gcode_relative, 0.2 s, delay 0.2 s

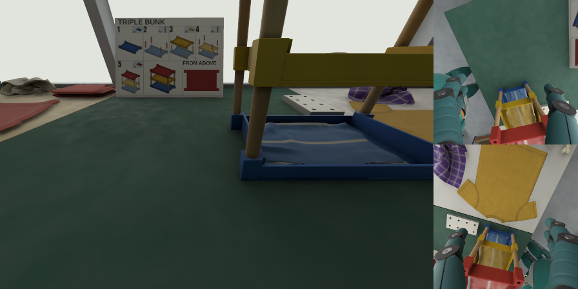R 433 -490 311, 1 1 -100, -94 -35 -1, 126, tips 0 -75 145, 12 74 147, -12 75 146. L 423 125 306, 0 0 -100, 94 -34 0, 126, tips 0 76 146, 12 -74 146, -12 -74 146. Base. Head 0 32. Camera 187 0 146, 85 0 -53, 0 -100 0

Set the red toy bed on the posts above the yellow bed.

T1 G91 G1 X-0.8 Y-7.6 Z-6.2 A-0.4 B0.0 C-5.6 S126.1
T2 G91 G1 X-1.0 Y9.3 Z-6.5 A-0.1 B-0.1 C5.6 S126.1
